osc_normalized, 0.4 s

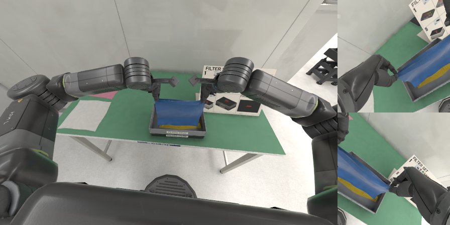R 445 -111 258, -1 0 -100, 99 13 -1, 0, tips 16 42 125, 17 56 127, 6 45 63, -10 43 56, -22 42 51. L 439 104 251, 0 0 -100, -100 4 0, 0, tips 17 -44 123, 17 -58 124, 6 -45 63, -10 -43 56, -22 -42 51. Base. Head 6 52. Camera 69 8 630, 61 6 -79, 10 -99 0

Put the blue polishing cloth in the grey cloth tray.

[0.186, 0.007, -0.171, 0.000, 0.000, 0.000, 1.00, 0.000, 0.000, 0.000, 0.000, 0.000, 0.000, 0.000, 0.000, 0.000, 0.000, 0.000, 0.000, 0.000, 0.000, 0.000, 0.171, 0.012, -0.172, 0.000, 0.000, 0.000, 1.00, 0.000, 0.000, 0.000, 0.000, 0.000, 0.000, 0.000, 0.000, 0.000, 0.000, 0.000, 0.000, 0.000, 0.000, 0.000, 0.000, 0.000, 0.000, 0.000, 0.000]
